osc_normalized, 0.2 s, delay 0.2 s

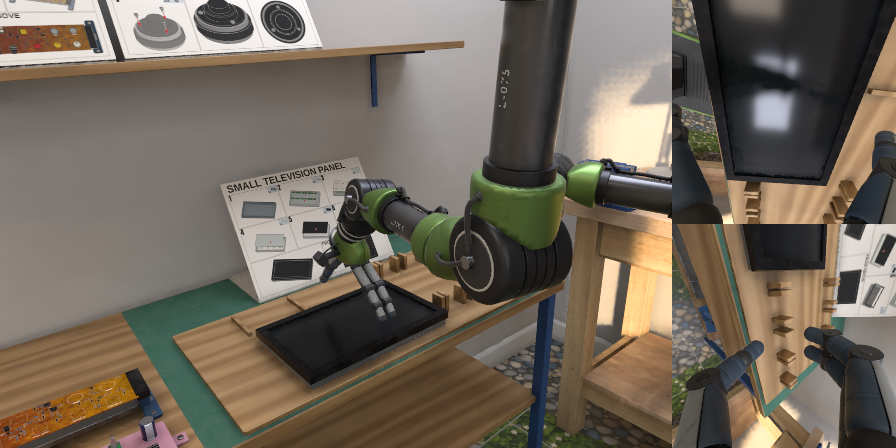R 440 -27 121, 69 18 -70, 68 17 71, 44, tips 0 -31 146, 12 30 147, -12 30 147. L 512 249 84, 0 0 -100, 97 25 0, 126, tips 0 102 127, 12 -102 129, -12 -102 129. Base. Camera -316 576 556, 89 -32 -33, -36 -93 -6

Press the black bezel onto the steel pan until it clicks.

[0.000, 0.000, 0.000, 0.000, 0.000, 0.000, 0.30, 0.000, 0.000, 0.000, 0.000, 0.000, 0.000, 0.000, 0.000, 0.000, 0.000, 0.000, -0.071, 0.000, 0.000, 0.000, -1.00, 0.000, -0.013, 0.011, 0.000, 0.000, 0.000, 0.000, 0.000, 0.000, 0.000, 0.000, 0.000]
